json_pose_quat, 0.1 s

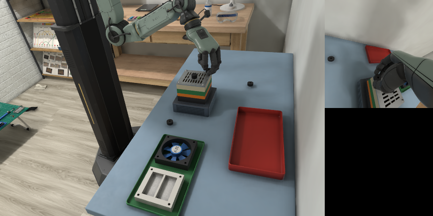R 551 -3 151, 0 0 -100, 85 -53 0, 19, tips 19 37 149, 31 75 150, 8 75 149, -14 48 80. Camera 876 -818 623, -46 66 -60, 86 50 -12
{"arm": {"position": [0.551, -0.003, 0.151], "rotation": [0.000, 0.875, 0.484, 0.002], "gripper": 0.019, "thumb": [0.019, 0.037, 0.149], "index": [0.031, 0.075, 0.150], "middle": [0.008, 0.075, 0.149], "ring": [-0.014, 0.048, 0.080]}}

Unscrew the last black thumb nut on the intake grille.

{"arm": {"position": [0.550, -0.003, 0.151], "rotation": [0.001, 0.855, 0.519, -0.001], "gripper": 0.002, "thumb": [0.021, 0.053, 0.143], "index": [0.029, 0.067, 0.147], "middle": [0.008, 0.069, 0.146], "ring": [-0.014, 0.049, 0.077]}}
